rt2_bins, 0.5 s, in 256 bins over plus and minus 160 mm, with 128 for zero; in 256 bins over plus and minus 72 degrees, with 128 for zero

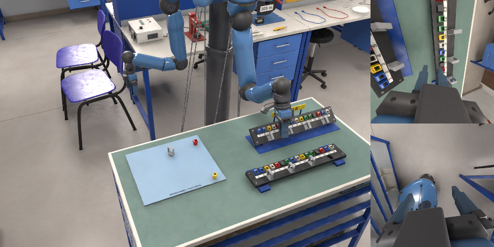R 271 -400 -7, 0 0 -100, -42 -91 0, 94. L 366 601 143, 20 28 -94, 74 59 33, 23. Base. Camera 1577 903 1148, -64 -45 -62, -55 83 -3

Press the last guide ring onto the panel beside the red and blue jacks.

0 128 128 128 128 128 128 0 191 31 122 126 125 108 193 128 128 128
